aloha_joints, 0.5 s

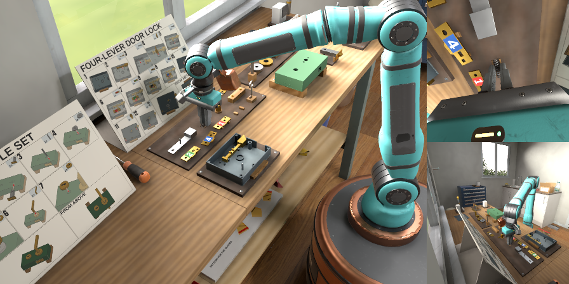R joints -39 6 102 0 72 118, 567 407 874, 0 0 -100, 98 18 0, 11. Camera -285 1117 1737, 57 -50 -65, -69 -72 -5
[-0.677, 0.112, 1.772, 0.000, 1.258, 2.068, 0.10]

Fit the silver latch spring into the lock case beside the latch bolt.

[-0.703, 0.077, 1.768, 0.004, 1.246, 2.092, 0.00]
